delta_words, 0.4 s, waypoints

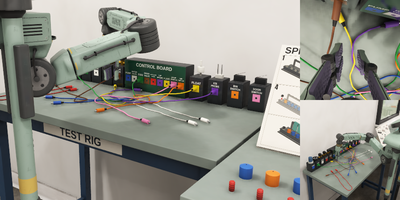R -156 323 1569, 3 100 7, 92 0 -39, 26. Base. Camera 394, 0 26 96, 100 -1 0

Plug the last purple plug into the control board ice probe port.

R right 1 down 54 near 16 tipnear 4 ccw 3 tipleft 1 close 5 B500500500
